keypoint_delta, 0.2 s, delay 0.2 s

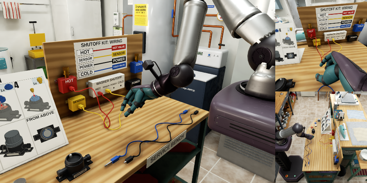R -39 328 634, -59 77 -25, -39 1 92, 15, tips 15 26 124, 15 68 125, 6 43 74, -10 40 66, -22 39 60. Base. Camera 467, 1 37 93, 100 -2 0

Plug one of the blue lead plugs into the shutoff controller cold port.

R490579435534499465519499445t500500500i500500500m500500500r500500500l500500500 B500500500
